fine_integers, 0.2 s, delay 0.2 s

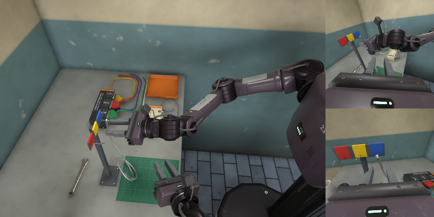R 778 -61 280, 97 -15 -17, -15 -99 1, 36. L 599 96 306, 40 -88 -27, -91 -34 -23, 24. Camera 597 432 933, 0 -67 -75, -100 -1 0
77789,-6112,28047,23238,-1616,19479,3574,59950,9566,30622,16496,-13784,14744,2374

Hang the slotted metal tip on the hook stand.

75267,-5571,28510,24184,-1679,18408,3574,59959,9616,30609,16507,-13787,14742,2374
